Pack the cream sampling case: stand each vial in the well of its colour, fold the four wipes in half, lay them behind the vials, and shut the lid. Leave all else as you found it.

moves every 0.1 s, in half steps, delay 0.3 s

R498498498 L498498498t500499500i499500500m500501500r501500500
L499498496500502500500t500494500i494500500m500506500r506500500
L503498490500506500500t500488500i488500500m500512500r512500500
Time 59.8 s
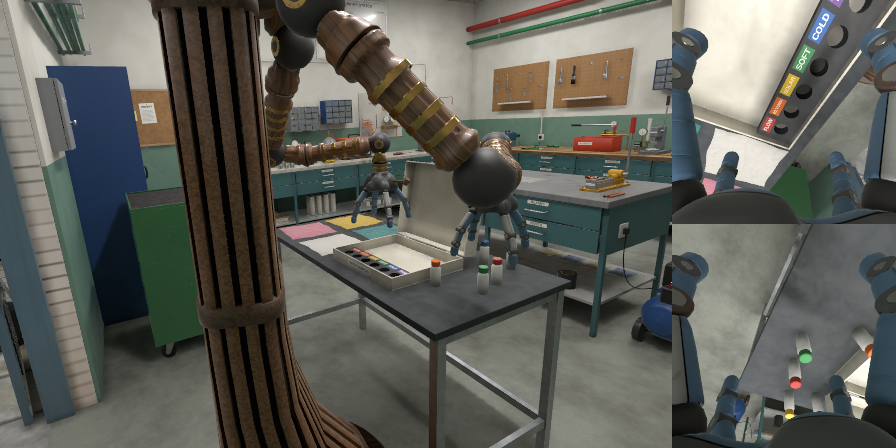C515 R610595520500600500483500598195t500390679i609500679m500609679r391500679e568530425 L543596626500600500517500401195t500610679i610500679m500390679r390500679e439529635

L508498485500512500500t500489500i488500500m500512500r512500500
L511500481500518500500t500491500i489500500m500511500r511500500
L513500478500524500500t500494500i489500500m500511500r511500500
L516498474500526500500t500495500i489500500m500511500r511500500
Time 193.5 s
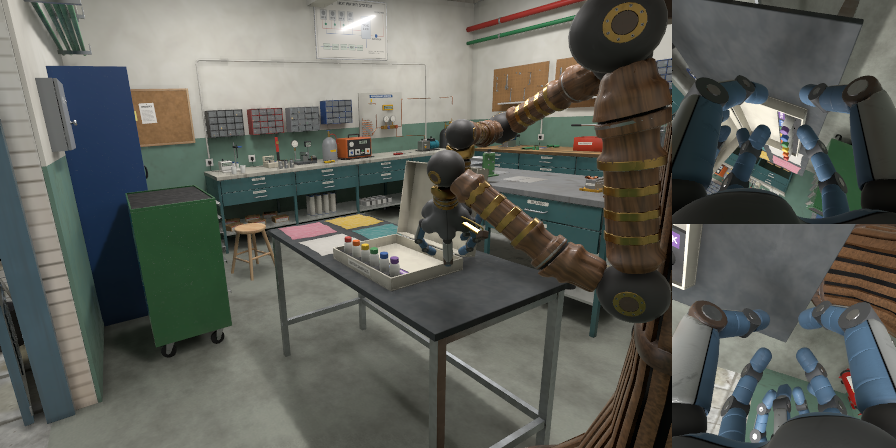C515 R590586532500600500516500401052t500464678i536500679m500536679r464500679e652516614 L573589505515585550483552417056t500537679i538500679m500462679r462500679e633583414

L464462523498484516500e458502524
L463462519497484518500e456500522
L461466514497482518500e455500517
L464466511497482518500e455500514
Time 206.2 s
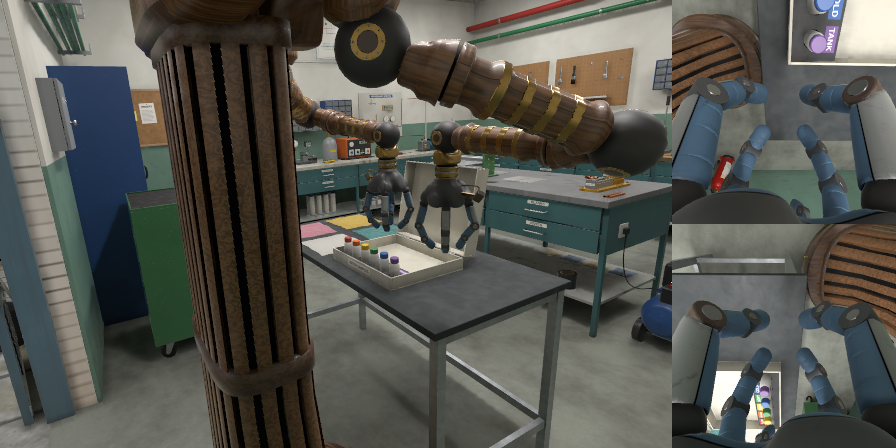C515 R573586508500600500404500527052t500464678i536500679m500536679r464500679e621516416 L541586564500600500526500597056t500537679i538500679m500462679r462500679e474494641

B503539500
B503542500
B503545500
B503548500
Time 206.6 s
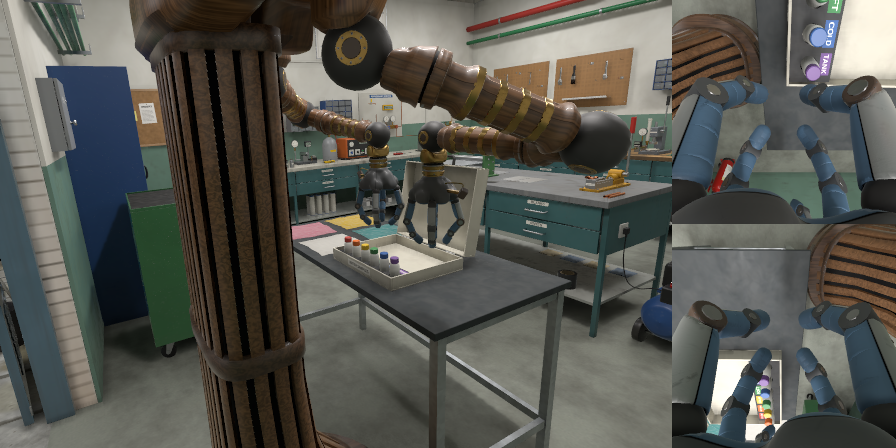C515 R567586520500600500404500527052t500464678i536500679m500536679r464500679e615516429 L535585576500600500526500597056t500537679i538500679m500462679r462500679e468494654

B503550500
B503552500
B504555500
B504557500
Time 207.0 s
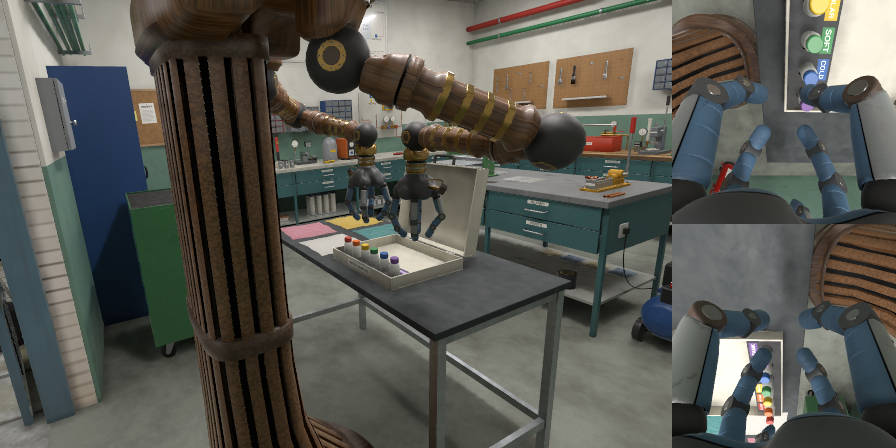C515 R558586538500600500404500527052t500464678i536500679m500536679r464500679e606516446 L526586594500600500526500597056t500537679i538500679m500462679r462500679e460494671

B504559500
B504560500
B504562500
B504564500
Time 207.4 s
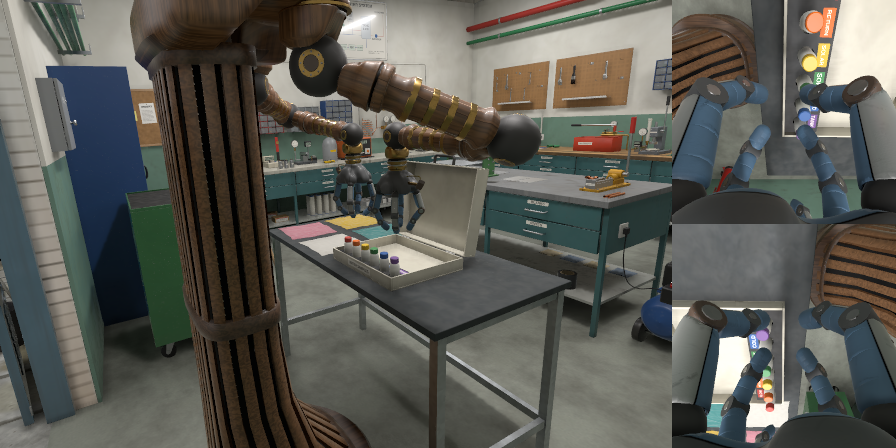C515 R546586563500600500404500527052t500464678i536500679m500536679r464500679e593516474 L514586619500600500526500597056t500537679i538500679m500462679r462500679e446494699

B504565500
B504565500
B504566500
B504567500
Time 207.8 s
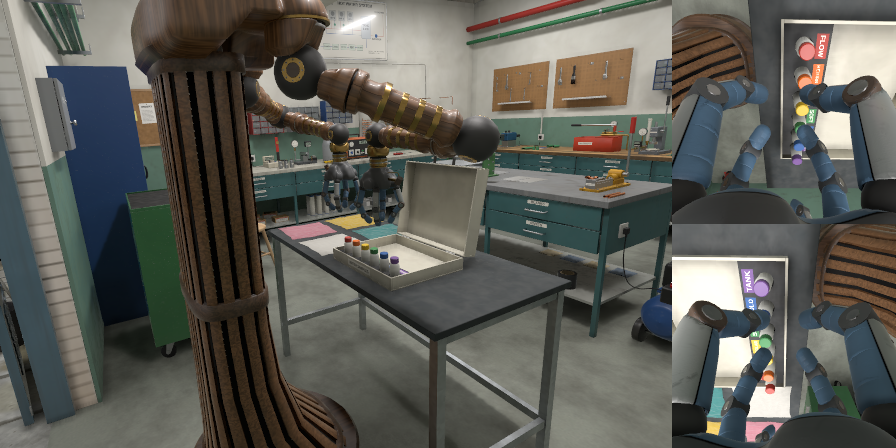C515 R535586585500600500404500527052t500464678i536500679m500536679r464500679e583516493 L503585641500600500526500597056t500537679i538500679m500462679r462500679e437494718

B504567500
B505567500
B505567500
B504567500
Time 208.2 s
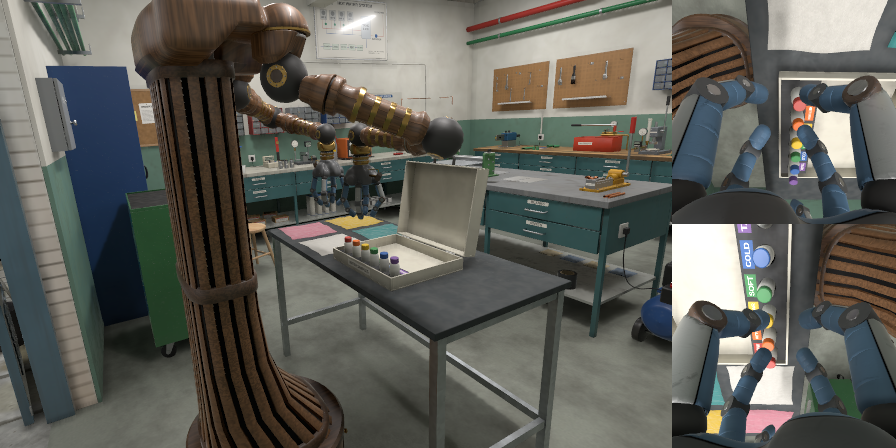C515 R522586611500600500404500527052t500464678i536500679m500536679r464500679e570516519 L490586667500600500526500597056t500537679i538500679m500462679r462500679e424494744

B504567500
B504566500
B504565500
B504563500
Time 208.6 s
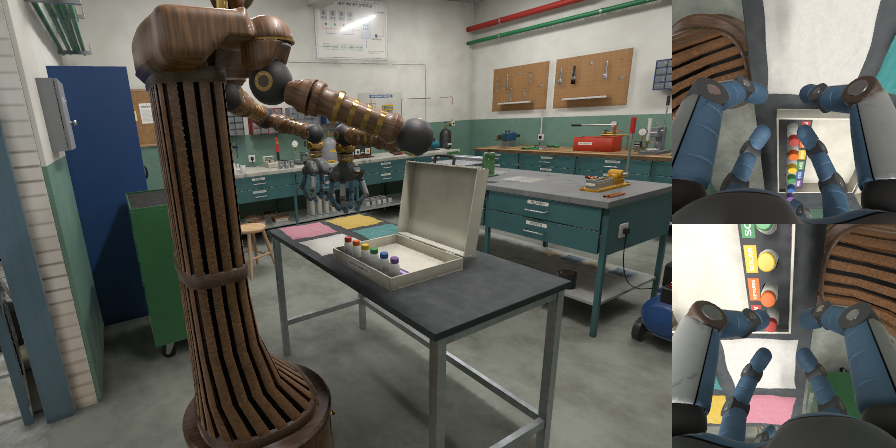C515 R509586638500600500404500527052t500464678i536500679m500536679r464500679e557516546 L477586694500600500526500597056t500537679i538500679m500462679r462500679e411494771

B505562500
B504561500
B504560499
B504557499
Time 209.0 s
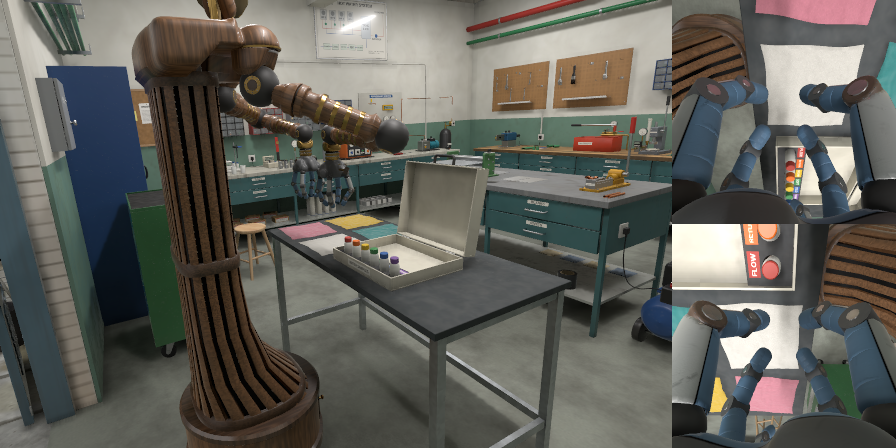C515 R496586664500600500404500527052t500464678i536500679m500536679r464500679e544516572 L464586720500600500526500597056t500537679i538500679m500462679r462500679e398494797

B504555500
B503553501
B503551500
B503548500
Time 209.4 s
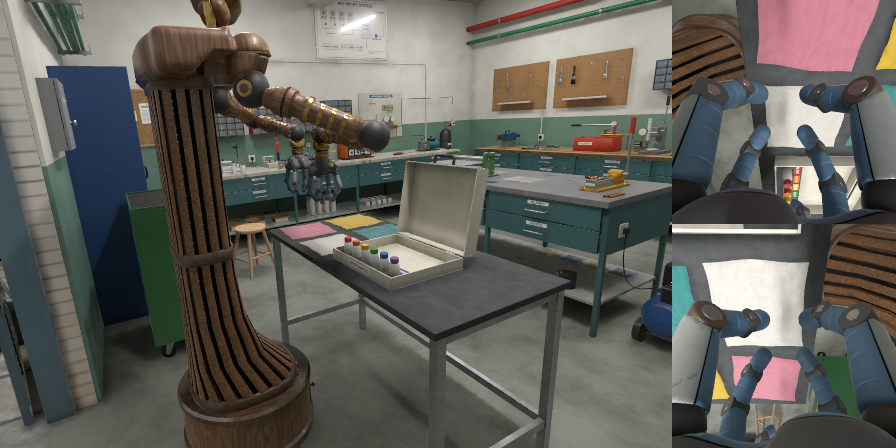C515 R485586688500600500404500527052t500464678i536500679m500536679r464500679e533516596 L453586744500600500526500596056t500537679i538500679m500462679r462500679e387494821

B503546500
B503543500
B503540500
B502536500
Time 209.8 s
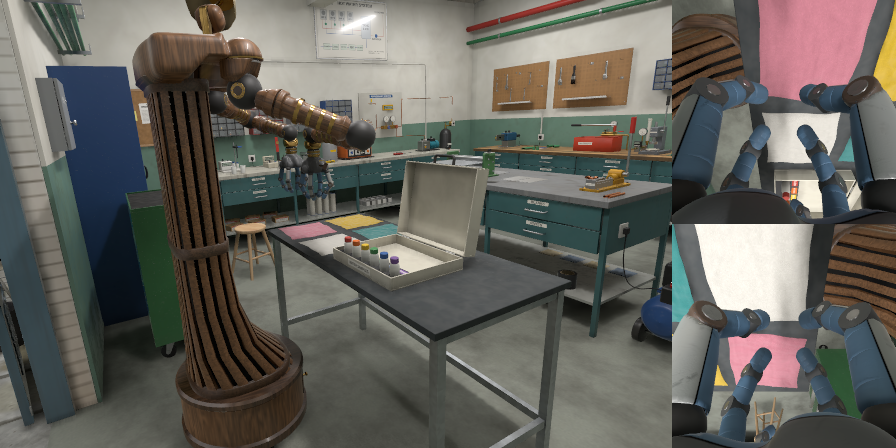C515 R475586708500600500404500527052t500464678i536500679m500536679r464500679e523516616 L443586765500600500526500596056t500537679i538500679m500462679r462500679e376494841

B502533500
B502530500
B502527500
B501523500
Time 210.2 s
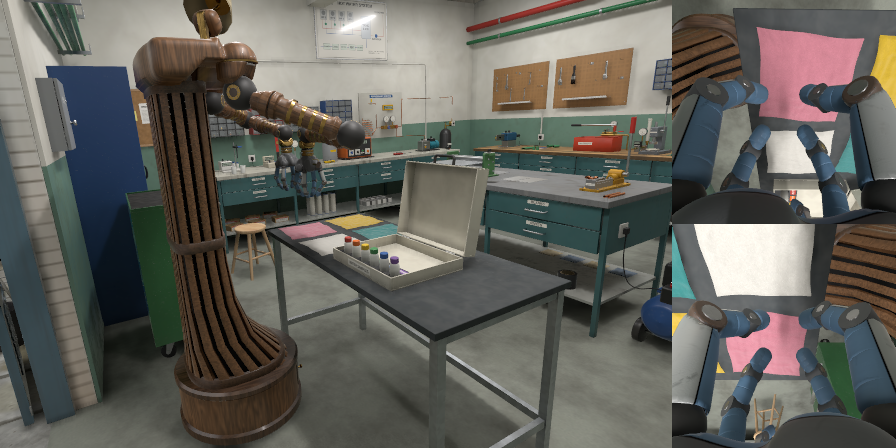C515 R467586725500600500404500527052t500464678i536500679m500536679r464500679e515516632 L435586781500600500526500596056t500537679i538500679m500462679r462500679e369494857

B501520500
B501517500
B501513500
B501508500
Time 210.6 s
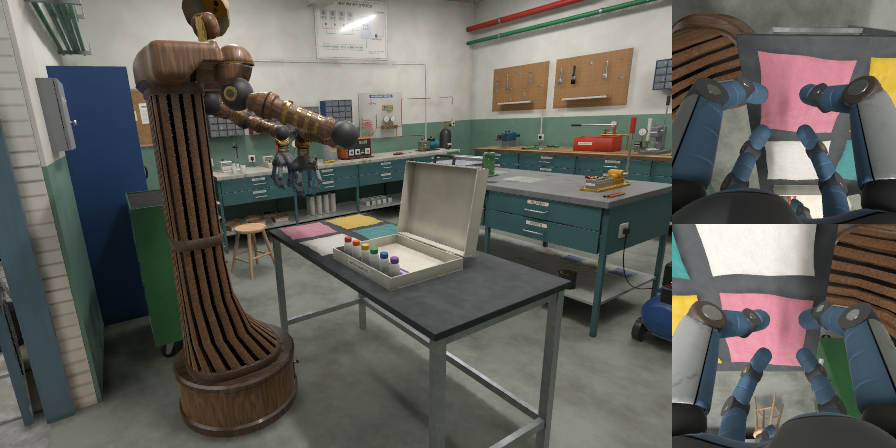C515 R462586735500600500404500527052t500464678i536500679m500536679r464500679e510516643 L430586792500600500526500596056t500537679i538500679m500462679r462500679e363494868

B500505500
hold
hold
hold
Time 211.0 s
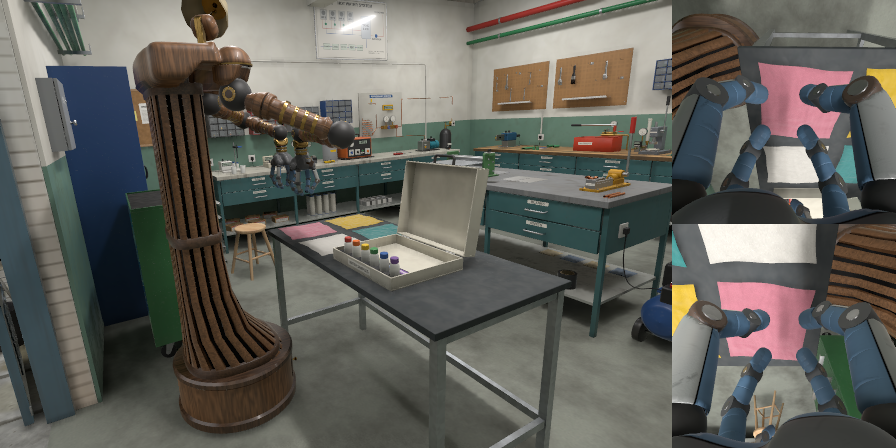C515 R459586741500600500404501527052t500464678i536500679m500536679r464500679e507516648 L427586797500600500526500596056t500537679i538500679m500462679r462500679e361494874

hold
hold
R494508499t500503500i497500500m500496500r503500500 L497508495t500496500i496500500m500503500r505500500
R490520499t500502500i497500499m500496499r503500499 L495520491500502500500t500495500i494500500m500504500r506500500
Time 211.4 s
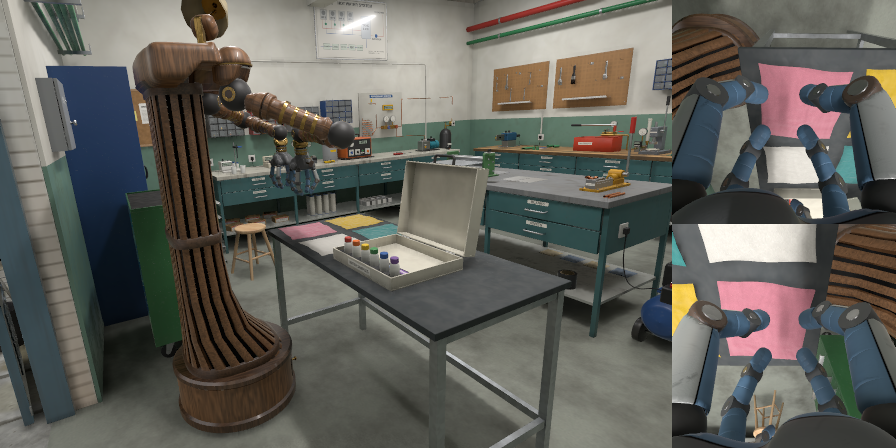C515 R459586741500600500404500527052t500464678i536500679m500536679r464500679e507516649 L427585797500600500526500596056t500537679i538500679m500462679r462500679e360494874

R484534498500502500500t500506498i491500497m500491497r509500497 L494534485t500495500m500504500
R480546497t500499500i500499500m500499500r499500500 L495546481500502500500t500499500i499500499m500501500r501500499
R476556498500504500500t500503499i495500499m500495498r505500499 L493556479500504500500t500496499i494500498m500505499r506500498
R474562500t500499502i502500502m500502502r498500502 L491564478t500499500i499500500m500502500r501500500
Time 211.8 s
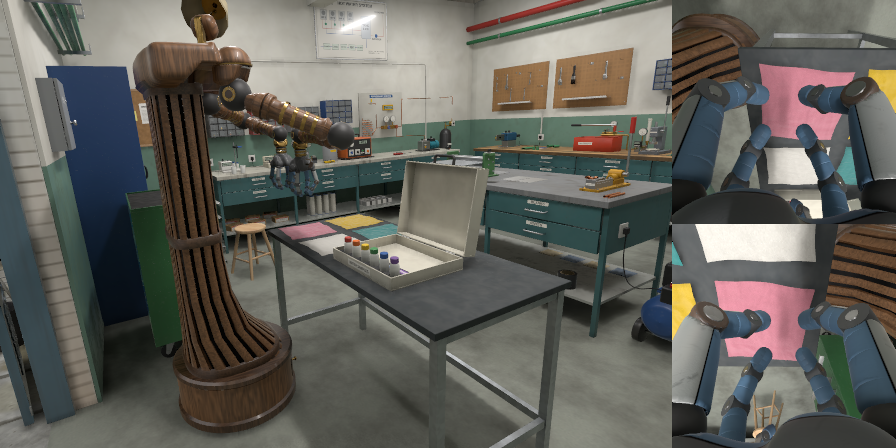C515 R457589741500600500404500527046t500467678i534500678m500533679r467500678e506519649 L426589796500600500527500596049t500534679i534500679m500465679r466500679e361498873

R472564498502504500500t500502499i498500499m500497499r502500499 L491566476500502500500t500498499i496500499m500503499r504500499
R472564498t500506497i491500496m500491496r509500496 L491564476500504500500t500501501i501500501m500500501r498500501
R474562498500504498500t500500501i501500501m500502501r499500501 L491564476
R474564498t500498502 L493564479500504498500i502500501
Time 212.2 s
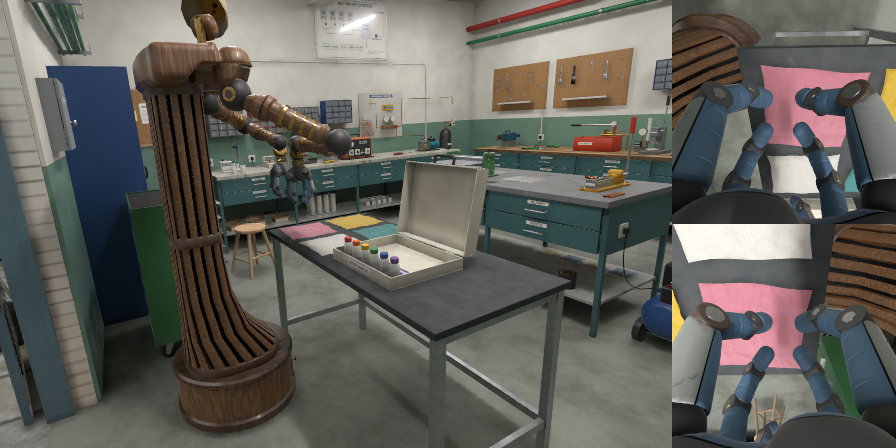C515 R453600741500600499404500529041t500469678i530500678m500529677r470500677e503525651 L425600792500600500529500596043t500531678i530500678m500468678r470500678e363504871

R476564498502502500500 L493564481500504498500
R480564499502504500500 L492566483
R484566498 L496566485500502500500
R488566498500500500500 L498566490
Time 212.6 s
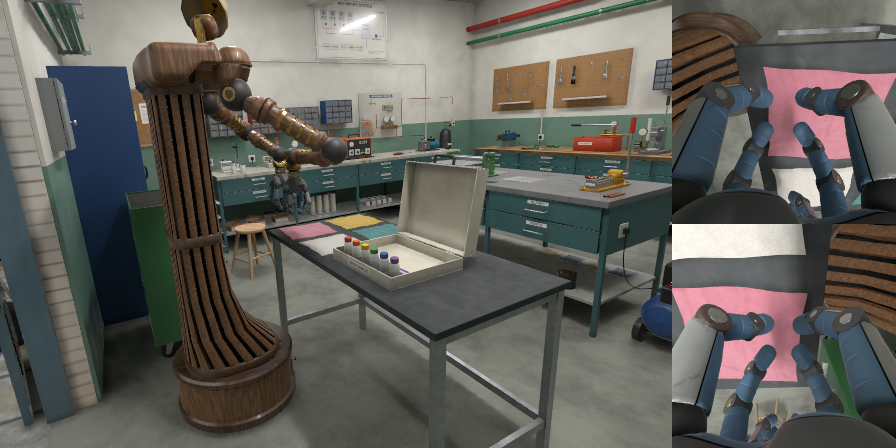C515 R447615741500600499405501531039t500470678i529500678m500529678r471500678e498533652 L424615788500600500532500595044t500532679i531500679m500468679r469500679e365514868

R492562499 L497560495
R498554498 L498552500
R498540498 L498540498
R500526498 L498526498
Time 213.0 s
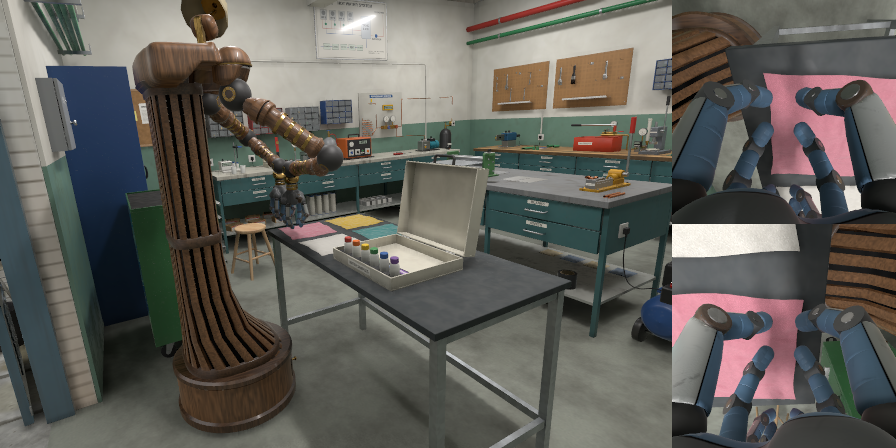C515 R444630741500600499406500533043t500468679i531500679m500532679r469500679e494539653 L423630785499600500533500594044t500532679i532500679m500468679r468500679e367522863

R500512498 L498512498
hold
R498498498
hold
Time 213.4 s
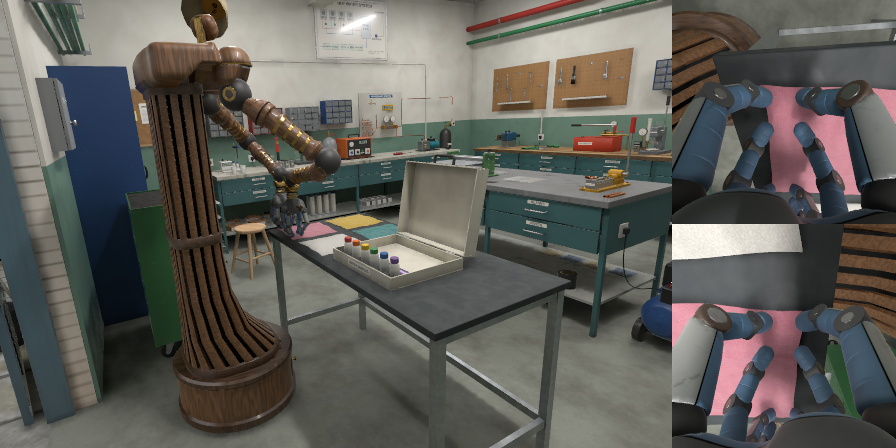C515 R444640741500600499406500533043t500468679i531500679m500532679r469500679e492542654 L423640785500600500533500594044t500532679i532500679m500468679r468500679e367527861

hold
R500504500 L500504498
R500510500 L500508500
R500512498 L500510500
R500510498 L500510500
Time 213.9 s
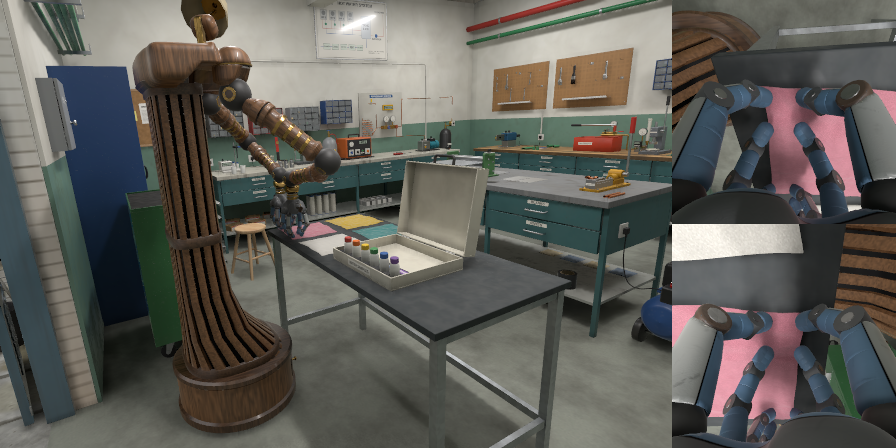C515 R444640741500600500406500533043t500468679i531500679m500532679r469500679e492542653 L423640785500600500533500594044t500532679i532500679m500468679r468500679e366527861

R500508500 L500508498
L500506498
R500500498
L500504500
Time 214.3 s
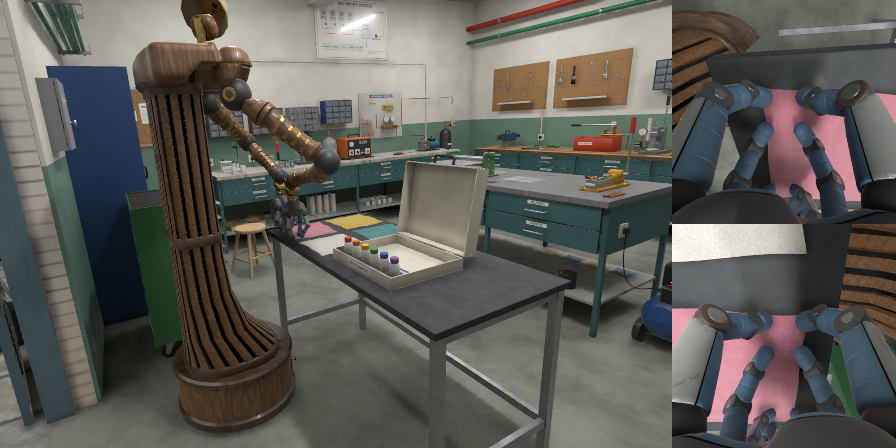C515 R444643741500600500406500533043t500468679i531500679m500532679r469500679e491543654 L423643785500600500533500594044t500532679i532500679m500468679r468500679e367528860

R500502498m499501500 Lt500500499
Li500499500m499500500
hold
Lr500501500
hold
Rr499500500 Lr499501500
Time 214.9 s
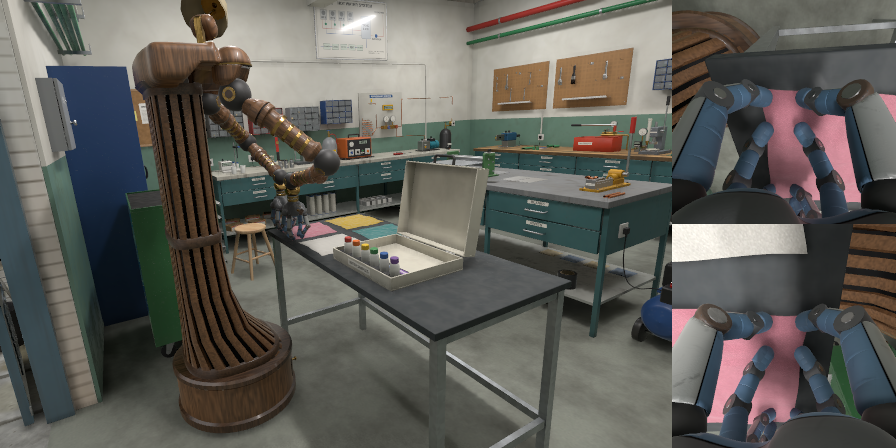C515 R444643741500600500406500533043t500469679i531500679m501532679r469500679e491543654 L423643785499600500533501594044t500532678i532500679m500468679r469500679e367528860

Rt500503500i497500500m499498500r502500500 Lt500498500i497499500m499503500r502500500
R500502500t500505500i495500500m499496500r504500500 L500502498t500496500i495500500m499505500r504500500
R500504502i495500500 L502502498
R502504502t500505500i494500500m499495500r505500500 L504504499t500496501i494500500m500506500r505500500
R502504502t500505500i494500500m499495500r505501500 L506504499t500496500i494499499m499501499r505500500
R504504503t500505500i494500500m498495500r505501500 L508504499t500496500i499499499r505500500
R504504503t500506500i494500500m498494500r506501500 L508504499t500495500r505500500
R504504503t500506500i493500500m497499500r506501500 Lt500496500r505500500
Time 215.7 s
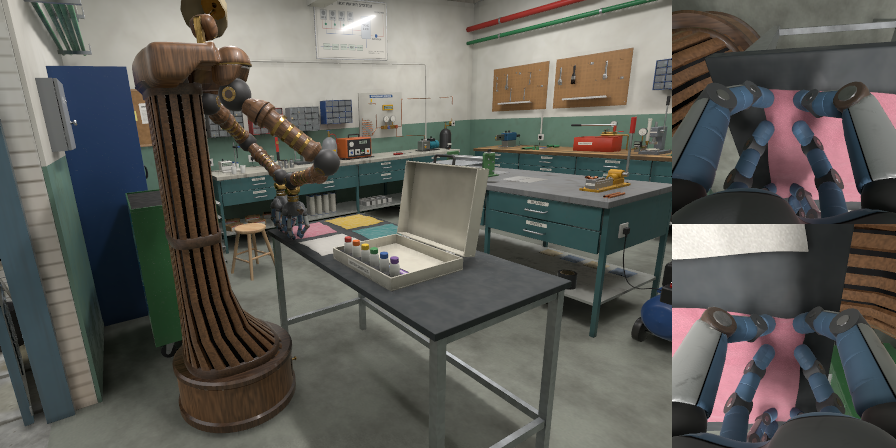C515 R444643742500600500406500533037t500473679i527500679m502530679r471499679e491543654 L423643785499600499533501594038t500528679i530501680m501470680r472500679e367528860

R504504503t500506499i493500499r506501499 L507502497t500496500i498501499r505500500
R504502503t500506499i493500499r507500499 L507502497t500495500r506500500
R502502502t500506500i492500499 L505502497t500495500r505500500
R502502502t500505500r505500500 L505502497t500495500i498501499r506501500
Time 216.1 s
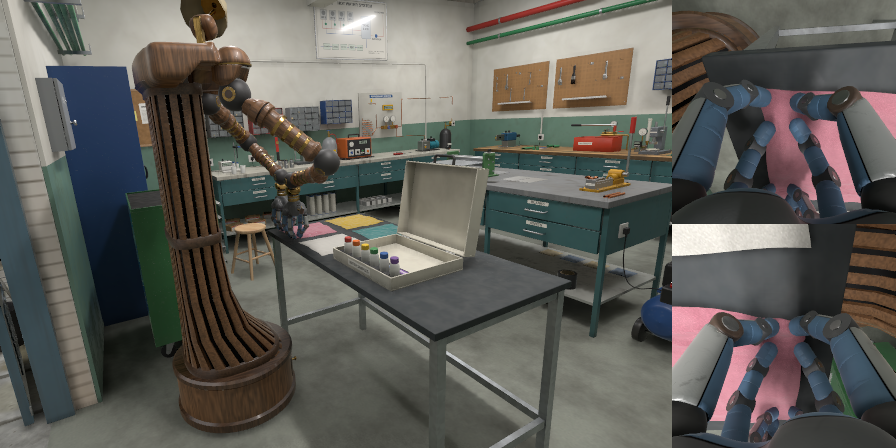C515 R444643743499600500405500533028t500480679i521500680m504528680r476500680e491543655 L424643785499600500533500594032t500522679i533499680m500471678r477500679e368528860

R501504504t500505500i498500499r505500500 L504502499t500495500r506501500
R501504504t500506499r505500500 L504504499t500495500r506501500
R501504506t500507499r506500500 L504504499t500494500r506501500
Rt500503499r506500499 L502504498t500494499r501501499
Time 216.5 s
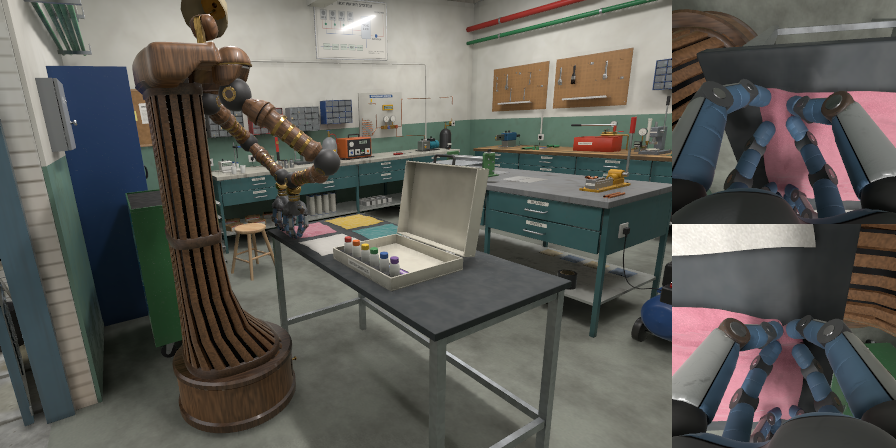C515 R445643743500600499406500533022t500486680i517501681m500527679r483500679e491543656 L426643784499600500533500594026t500517679i533500679m500471678r484499679e369528859

R499504504t500500499r506500499 L502504498t500498499i498500500m500501500r503501499
R499504504r507500500 Lt500492495i487500495m500512495r513501493
Rr507500501 Lt500485490i476500489m500523489r524501485
Rr508500500 Lt500481487i471500484m500527484r529502479
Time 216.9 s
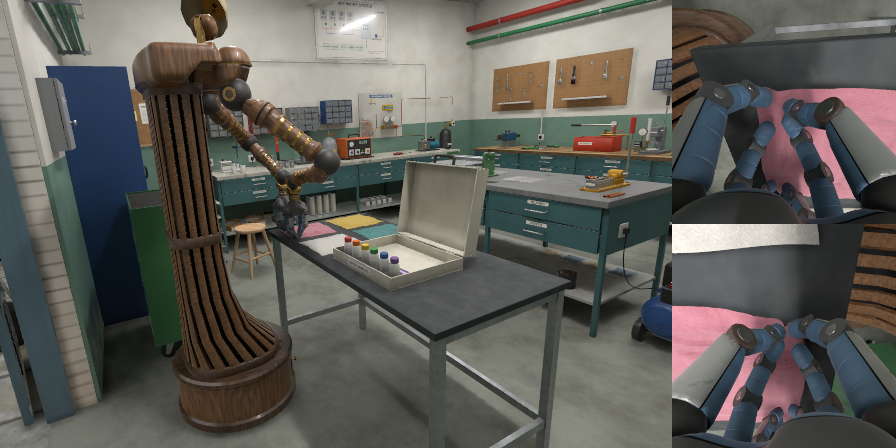C515 R446643744500600499406500533018t500490680i519502681m500527679r488500680e491543656 L427643784500600500533500594021t500511680i532500679m500471678r489499679e370529859

Rt500505497i492499496m500494497r509500496 Li480500489m500519489r527504481
R498504498t500514492i482500490m500483492r517500487 L498502498i490500494
Rt500521487i474500483m500474485r526499478 Lt500484490i491500495
Rt500522486i472499480m500476485r530499476
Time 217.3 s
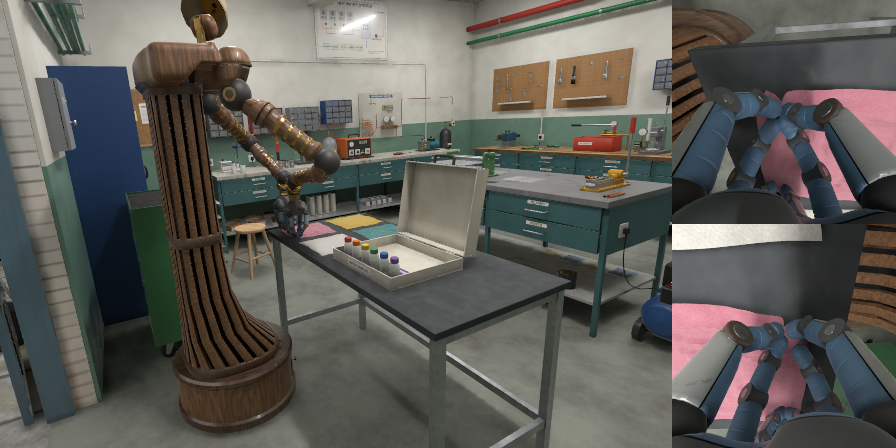C515 R446642745500600500406500533021t500487680i516500680m500527679r494500681e491543656 L427644784500600500533500594003t500507676i513500670m502484673r493495677e370529859

Ri472498481m501483489r529497477
Rm501484490r529497478 Lm497514492
hold
Li491500494
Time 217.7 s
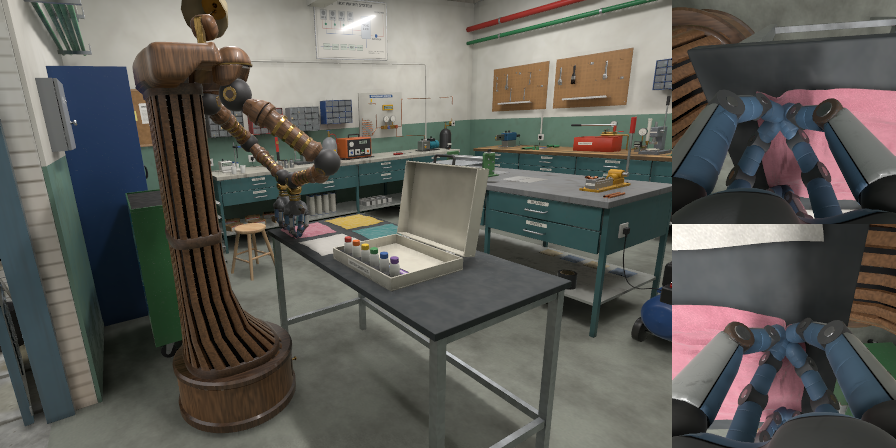C515 R446643745500600500406500533005t500490678i513502678m499515673r494503679e491543656 L427644784500600500533500594002t500507677i511500670m503486672r494495677e370529859

R498496498 L498496498t500483489
R500490500 L500492498
R504486501 L504486501r527505481
R504482501 L504482501
R504484501 L502484500t500499502i510501508m497493506r502505503
Lm497493507
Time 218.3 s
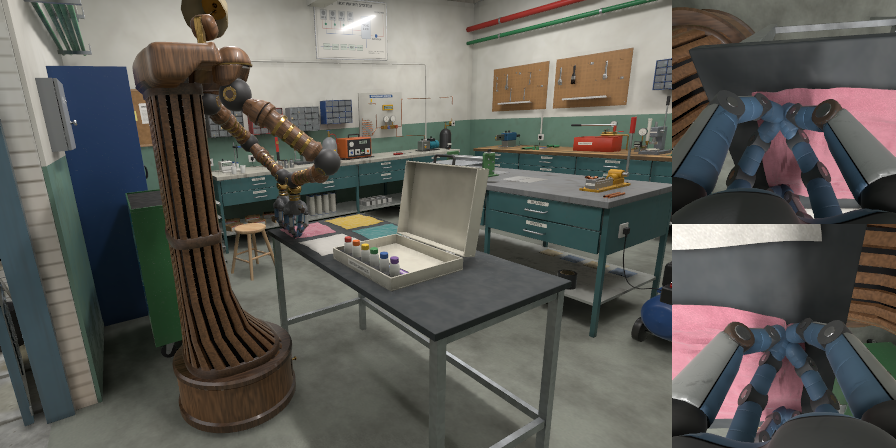C515 R446642745500600500406500533005t500490678i513503678m499515673r494503679e491543656 L427643784500600500533500594002t500507677i512499670m503486672r494495677e370529859

Li508501507m497495505r501505500
Li501500503m498500502
Lt500500498i492500501m499508500r498504497
Lt500511500i498500500m500503500r490504499
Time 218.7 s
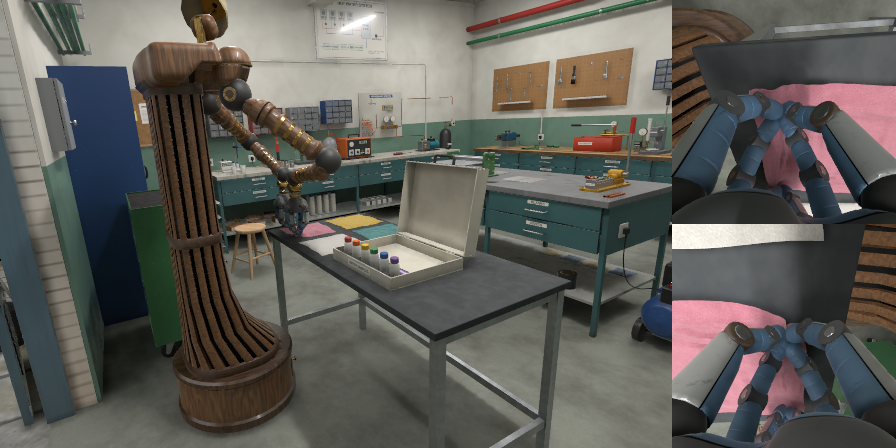C515 R447639745500600500406500533005t500490678i513503678m499515673r494503679e492542656 L428640785500600500533500594008t500509680i517500676m502481677r492496681e370527860

L499500496t500512499i505500500m500496500r486504499
L499500494t500516500i513500500m500488500r481502500
L499500492t500518499i517500500m500483500r480500500
L501500490t500519499i519500500m500481500r480500500
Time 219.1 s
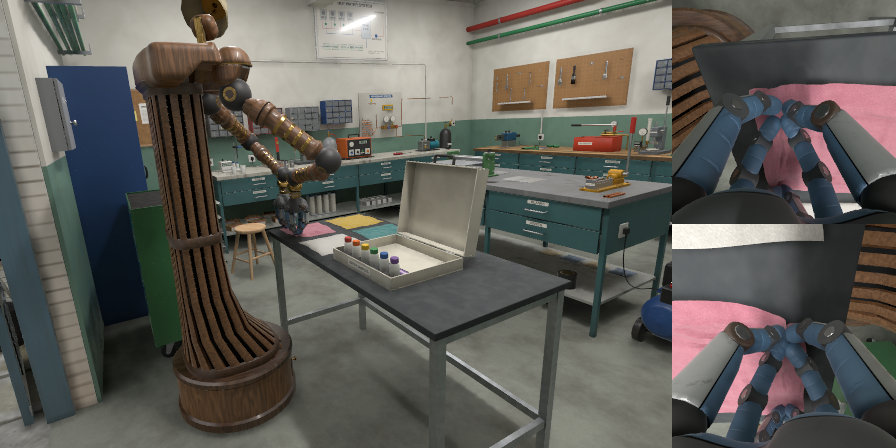C515 R447639745500600500406500533005t500490678i513503678m499515673r494503679e492542656 L428640785500600500533500594012t500515680i516500679m500483679r487499679e370527860

L501502490t500515499i515500500m500485500r485500500
L499502492
L499500494
Lm500498500
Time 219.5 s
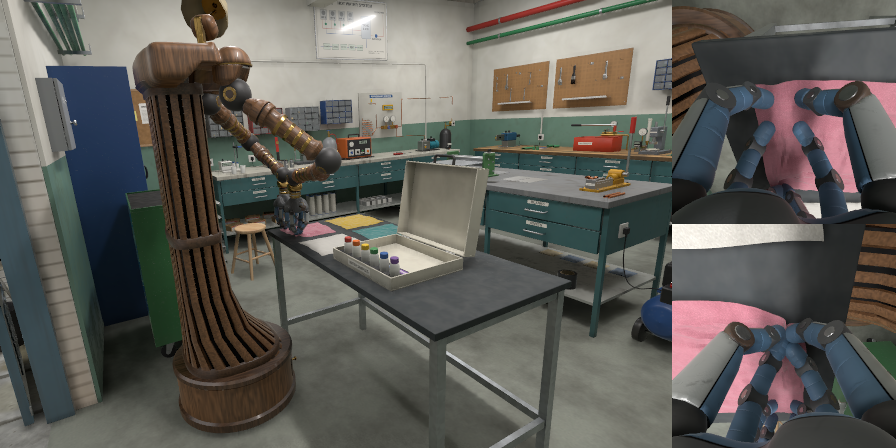C515 R447639745500600500406500533005t500490678i513503678m499515673r494503679e492542656 L428640783500600500533500594046t500533679i532500678m500468678r468500679e371528859

hold
hold
hold
hold
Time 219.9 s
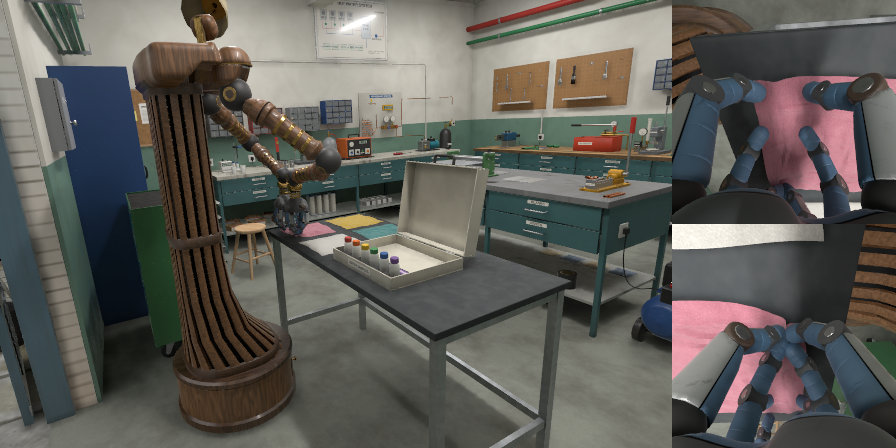C515 R447639745500600500406500533005t500490678i513503678m499515673r494503679e492542656 L428641782500600500533500594064t500542679i541500679m500458679r459500679e371529859

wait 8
L498500498
L498506498
L498512498
L498512498
L498510498
L498508500
L498508500
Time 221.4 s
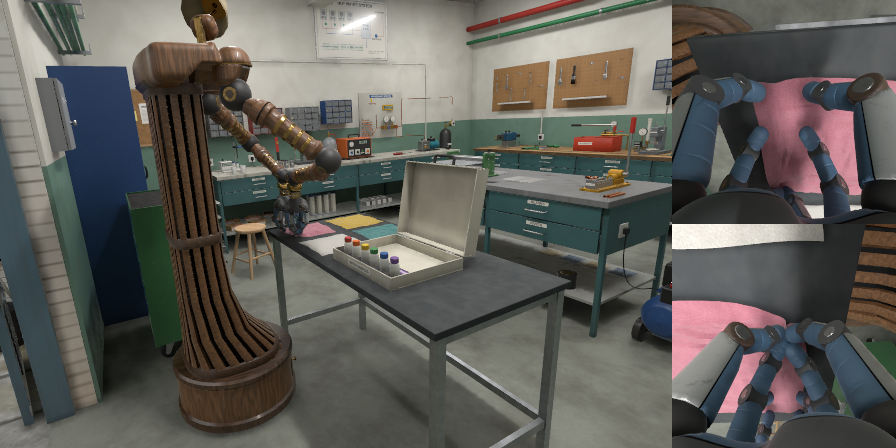C515 R447639745500600500406500533005t500490678i513503678m499515673r494503679e492542656 L428643782500600500533500594064t500542679i541500679m500458679r459500679e371529858

L498506500
Li501500501r499500500
L498504500t500500501
Lm499499501
hold
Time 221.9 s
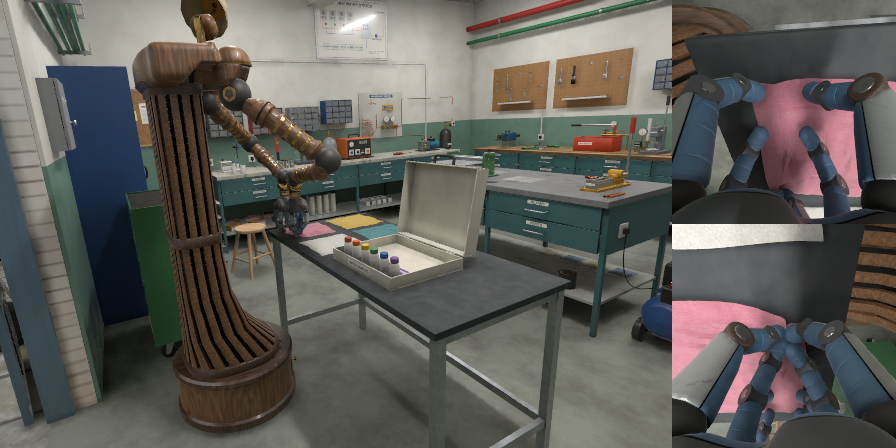C515 R447639745500600500406500533005t500490678i513503678m499515673r494503679e492542656 L428643782500600500533500594064t500542678i541500678m500459678r459500679e372530858

hold
Lt500499500i500500501m499500501r501500500
L498504498t500495500i496500500m500505500r505500500
Li495500500
Lt500494500i495500500m500505500r505500500
Lt500500499i495500500m500501500r505500500
L498504500i495500500r505500500
Li494500500r505500500
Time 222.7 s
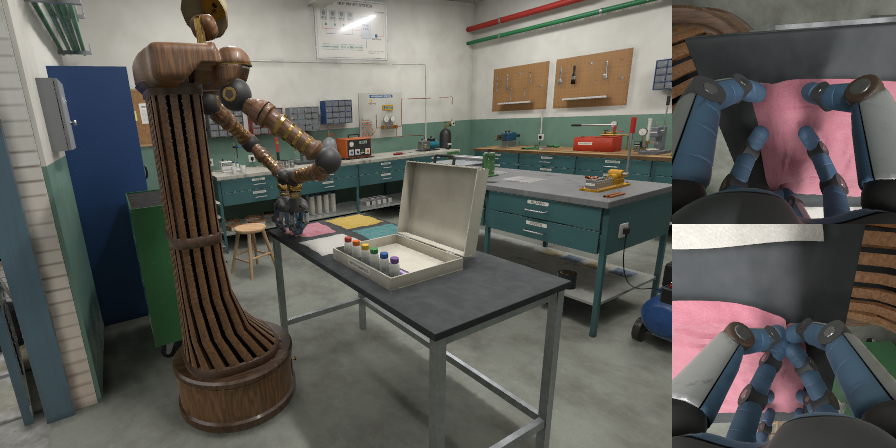C515 R447639745500600500406500533005t500490678i513503678m499515673r494503679e492542656 L428643782500600500533500594061t500540680i540500679m500459679r461500679e372530858

Lr505500500
Li499500499r505500500
Lr505500500
Lr505500500
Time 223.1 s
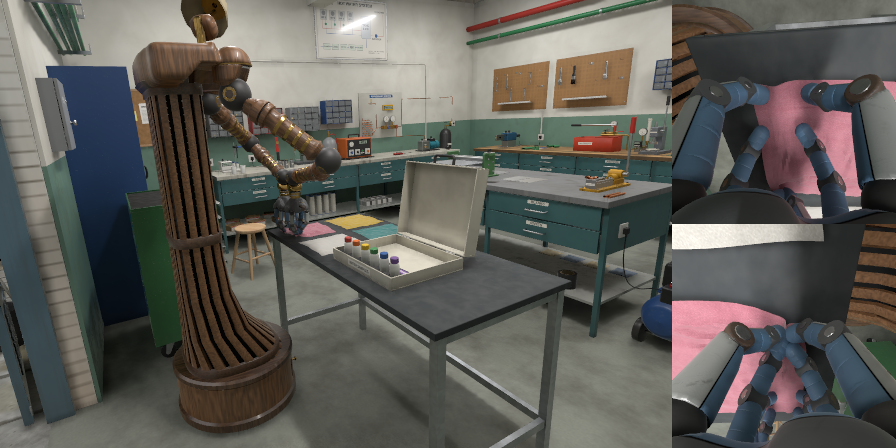C515 R447639745500600500406500533005t500490678i513503678m499515673r494503679e492542656 L428643782499600500533501594061t500540679i536500679m500460679r467500679e372530858

Lr505500500
Lr505500500
Lr506500500
Lr506500499
Lt500499500i498500500m499503499r504500498
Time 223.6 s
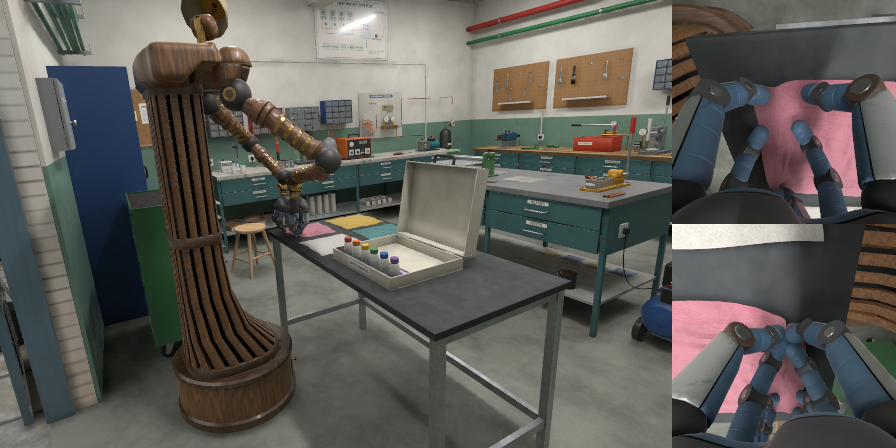C515 R447639745500600500406500533005t500490678i513503678m499515673r494503679e492542656 L428643782499600499533501594060t500540678i535500679m501460679r473500679e372530858

Lt500496499i494500498m499508497r508500496
Lt500493498i489500496m499512496r511500494
L498504500
Lt500495498m500507498
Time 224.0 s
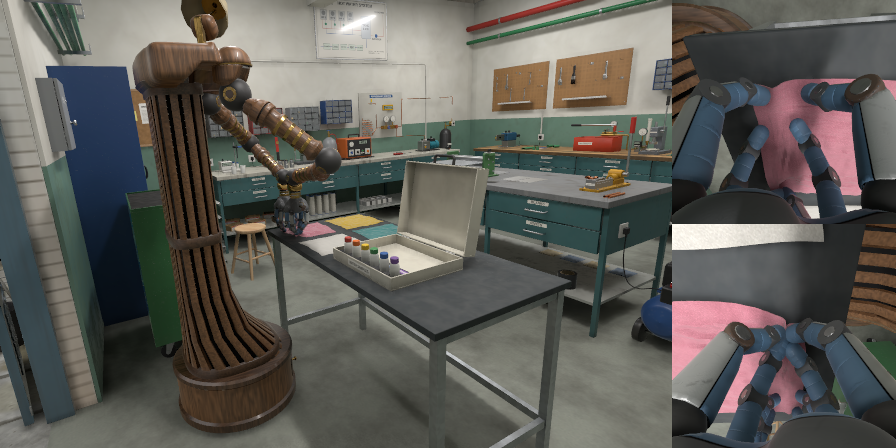C515 R447639745500600500406500533005t500490678i513503678m499515673r494503679e492542656 L428643782500600499533501594060t500539679i534500678m501460679r477500679e371530858

Lt500495499i497500499
R498498498 L497502495i498500500r502500500
L498502498m500502500
Lt500497499i498500500
L497504495t500496499m500502500r502500500
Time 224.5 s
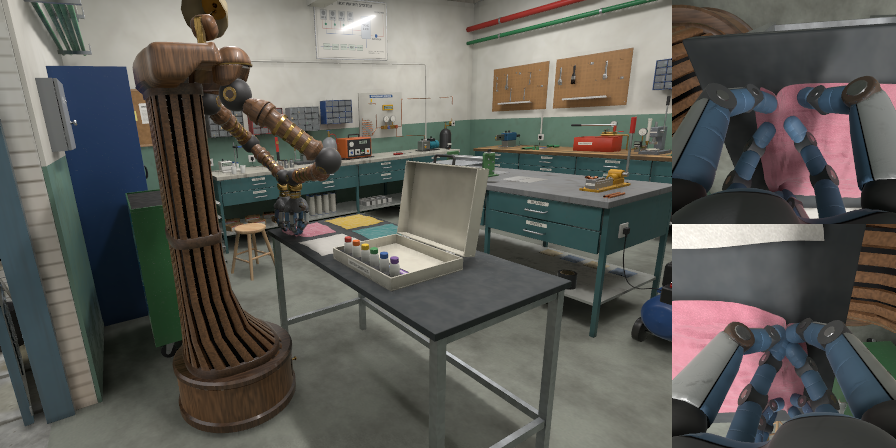C515 R447639745500600500406500533005t500490678i513503678m499515673r494503679e492542656 L428644782500600500533500594041t500533677i524500675m500472675r487500674e372530858

L497504495i498500500
Lm500502500
Lt500496499r501500500
Li499500500r501500500
L497502495t500496499
Li499500500m500501500r501500500
Lt500496500i498500500r502500500
L499504496
Lt500496499m500502499
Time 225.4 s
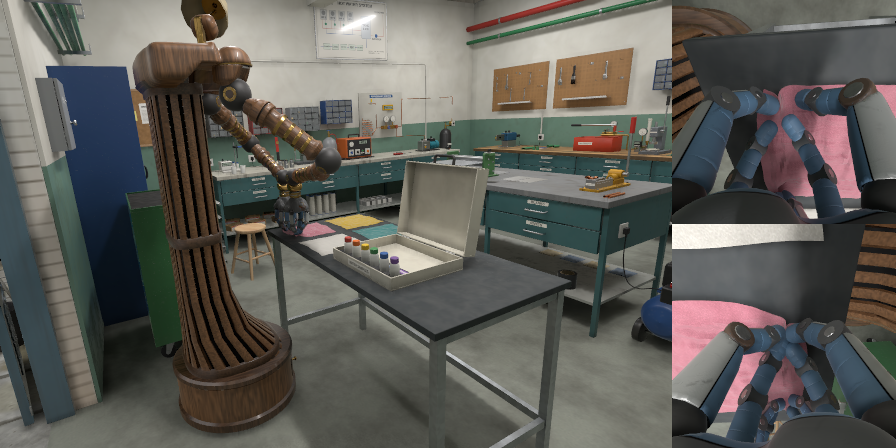C515 R447639745500600500406500533005t500490678i513503678m499515673r494503679e492542656 L428644783500600501533499594035t500530677i520500675m500476675r491500674e372530858

Lt500496499i498500499r502500499
L497504493m500502499
L497502493
Lm500501500
L497504495t500497499i499500500m500501500r501500500
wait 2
Lt500497499i499500500m500501500
Lr501500500
hold
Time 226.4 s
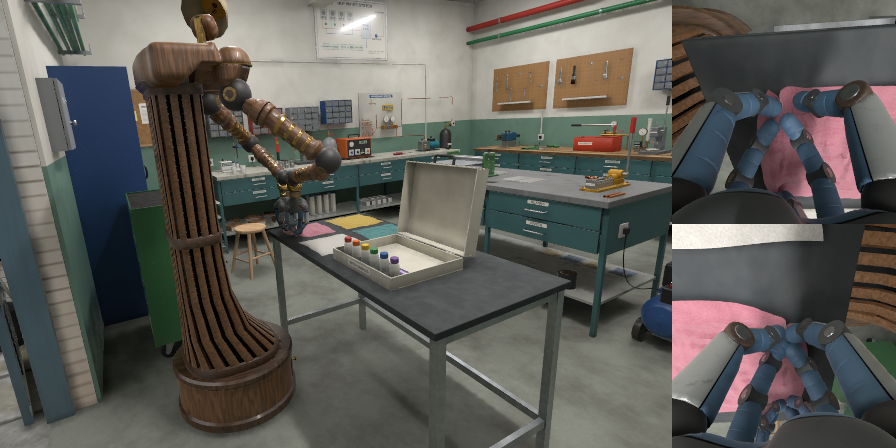C515 R447639745500600500406500533005t500490678i513503678m499515673r494503679e492542656 L428644783500600501533499594029t500527676i517500674m500479674r493500674e372530858

hold
hold
Li499500500
hold
hold
hold
Lt500497499
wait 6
L497504495
hold
hold
Lt500494498i495500497m500505498r505500497
L497502495t500488495i487500492m500514493r514500491
Lt500485493i483500489m500518490r517500488
Lt500488494i485500490r516500489
Li485500491
Lm499512493
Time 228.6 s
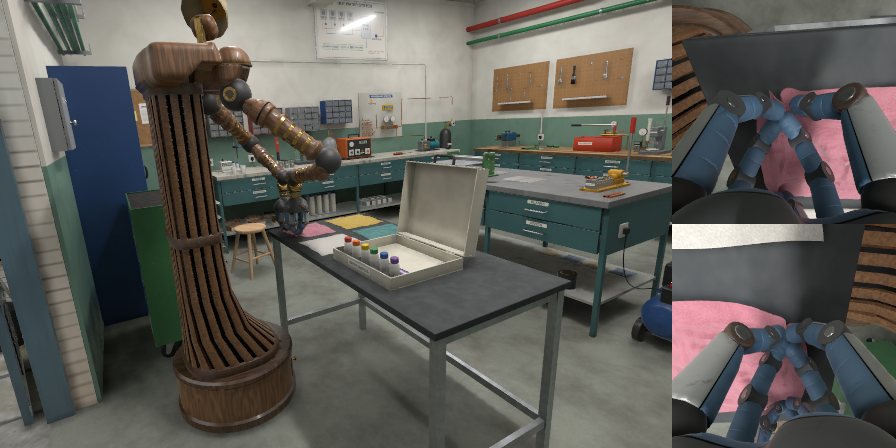C515 R447639745500600500406500533005t500490678i513503678m499515673r494503679e492542656 L428644782500600500533500594013t500519673i512500672m501486671r498501671e372530858

hold
L498502498m499513493r515499490
Lt500491496
hold
Li484500490m499513492r516499489
Lt500491495i483500490m499514491
Lt500490495
hold
Lr517499488
Li482500489m499515491
hold
L498498498t500490494
L498496500r518500488
L498494500
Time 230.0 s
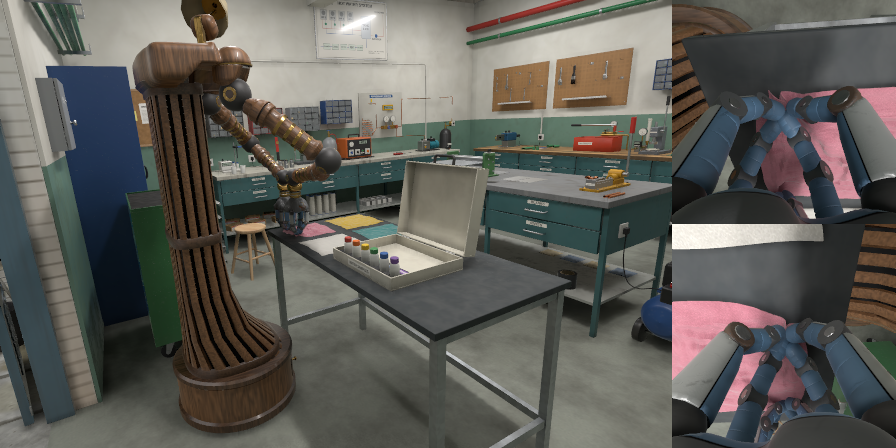C515 R447639745500600500406500533005t500490678i513503678m499515673r494503679e492542656 L428644782500600500533500594012t500518674i512500673m501486672r499500672e372530858

L498490500
L500484500t500490495i481500488r518499487
L502482498i481499488m499515491
L502484498
